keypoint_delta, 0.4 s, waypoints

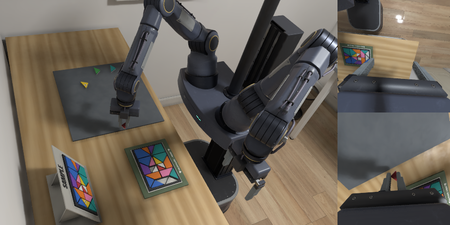R -30 945 824, 0 100 0, 100 0 1, 15. L 323 728 472, 0 100 0, 43 0 -90, 110. Base. Camera 1000, 12 71 69, 99 -16 0

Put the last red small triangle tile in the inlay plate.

R588510381508499507492499492 L500500500 B500500500
